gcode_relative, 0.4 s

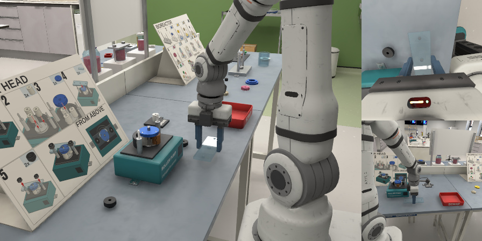R 294 -217 29, 0 0 -100, -100 6 0, 47. Camera 103 647 484, 28 -88 -39, -95 -30 -1

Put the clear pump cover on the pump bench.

G91 G1 X-0.4 Y-0.1 Z-13.0 A0.0 B0.0 C0.0 S37.3
